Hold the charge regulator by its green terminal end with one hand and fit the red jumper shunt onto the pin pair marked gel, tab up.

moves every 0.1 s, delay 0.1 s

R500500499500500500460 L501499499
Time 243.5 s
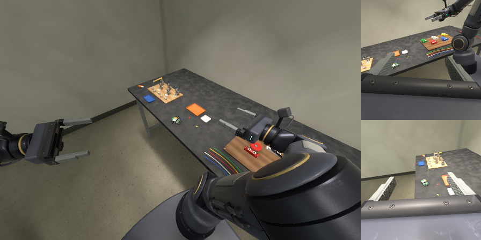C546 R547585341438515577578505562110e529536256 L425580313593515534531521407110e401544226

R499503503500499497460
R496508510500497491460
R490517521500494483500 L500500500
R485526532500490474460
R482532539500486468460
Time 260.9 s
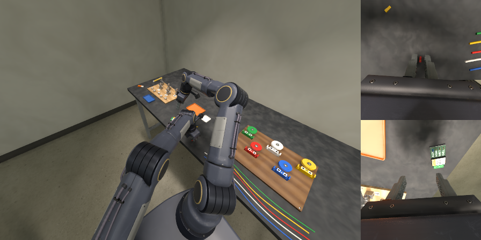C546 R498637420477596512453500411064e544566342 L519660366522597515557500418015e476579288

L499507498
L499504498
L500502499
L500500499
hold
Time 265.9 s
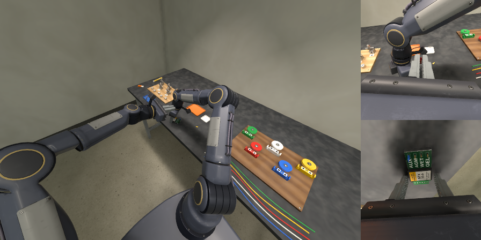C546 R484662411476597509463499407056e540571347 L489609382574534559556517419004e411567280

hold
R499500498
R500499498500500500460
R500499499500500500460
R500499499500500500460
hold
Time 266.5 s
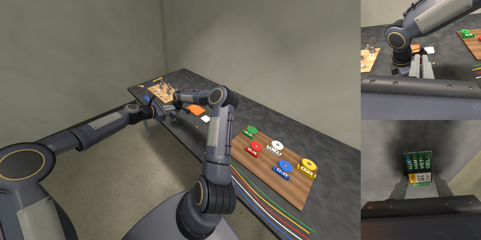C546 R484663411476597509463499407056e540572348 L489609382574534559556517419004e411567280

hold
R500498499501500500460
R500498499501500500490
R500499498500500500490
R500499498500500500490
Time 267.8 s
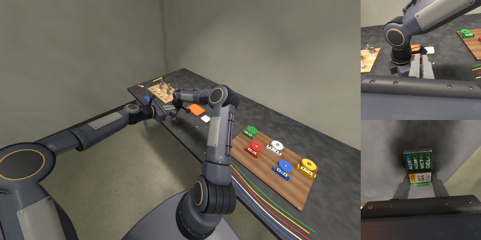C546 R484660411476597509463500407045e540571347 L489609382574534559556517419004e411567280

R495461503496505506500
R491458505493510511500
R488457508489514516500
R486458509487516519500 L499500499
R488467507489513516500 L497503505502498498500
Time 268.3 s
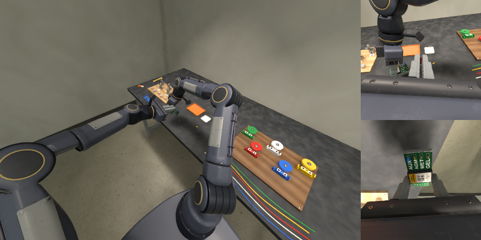C546 R480640414460592503450481416045e542568345 L489609382574534559556517419004e411567280

R492477505492509511500 L495508514505495495500
R495488502496505506500 L493516526508491491500
L491522535511488489500
L492523537510488489500
R500498498500500500500 L495521535508490491500
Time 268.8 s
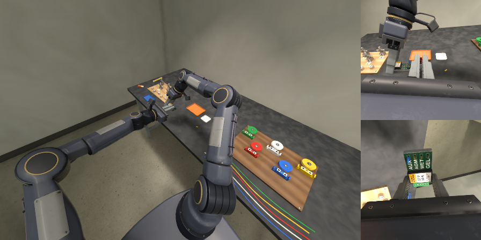C546 R477632416447585500444466424045e543571346 L487617394568517571569519430004e403586288

L501517526505494495500
L505513518503497498500
L506508510
L504505504
hold
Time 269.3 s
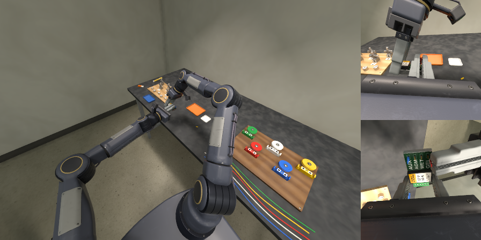C546 R477632416447585500444466424045e543570346 L488625405563509577575518436004e405610296

hold
hold
R500499499 L499499499499499500500
L499500499
L499501498
hold
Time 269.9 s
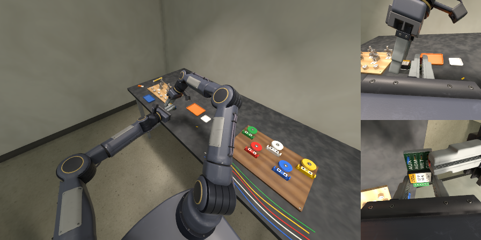C546 R477632416447585500444466424045e543571346 L488625405563509577575517437004e406610296

L499501498
L499501498
hold
L499500498
hold
hold
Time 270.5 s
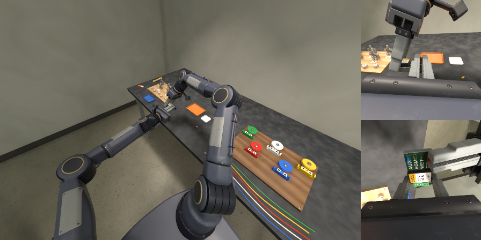C546 R477632416447585500444466424045e543571346 L487626405563509577575517437004e406611296

hold
L499500498
L499501498
L499502498
L499503497
L498503497
hold
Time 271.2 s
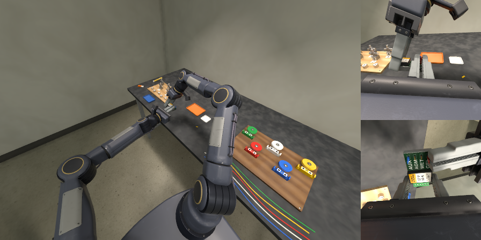C546 R477632416447585500444466424045e543571346 L487627405563509577575517437004e405613296

L499501498
hold
hold
L499499498
L500498498
L500497498
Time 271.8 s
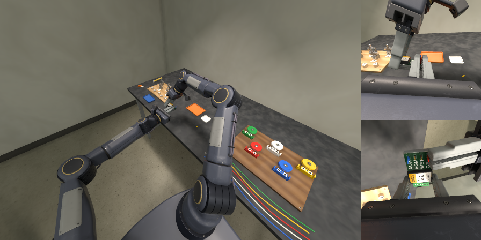C546 R477632416447585500444466425045e543571346 L487628405563509577575517437004e405613296

L501496499
hold
L500497498500500500500
hold
L500498498
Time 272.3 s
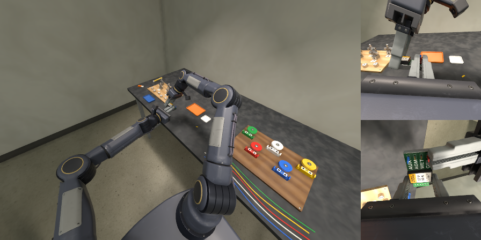C546 R477632416448585500444465425045e543571346 L487627405563510577575517437004e405612296

hold
L500499498
L499500498500500500510
hold
hold
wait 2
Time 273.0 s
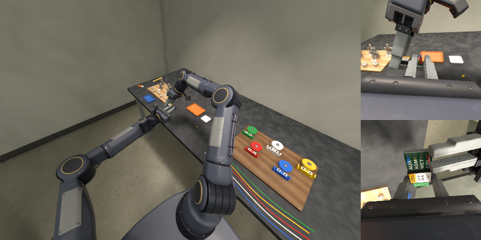C546 R477632416448585500444466424045e543571346 L487627405563510577575517437014e405612296

hold
L499497496
L497493493
L492486486
R500500498 L487480479
R503507496503498496500e502502501 L481476471
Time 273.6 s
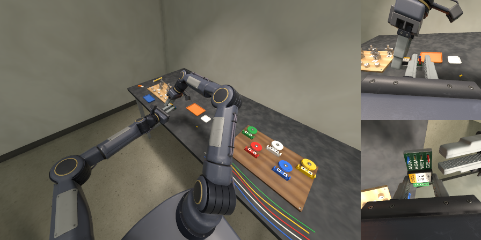C546 R477632416447585500444466424045e543571346 L485624401563510577576517437014e402610294

R508517493506495491500e501498499 L479475467
R513530490510491484500 L483480472
R517541488512489479500 L488486480
R516544489510490481500 L495493490
R513541491507492485500 L498497496
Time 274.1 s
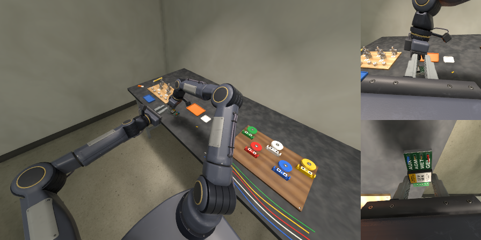C546 R483647412469595507450490414045e542568345 L477615389562510577576517437014e390602284

R508535494504495491500
R503527496
R501518498
R501512498
R500506498
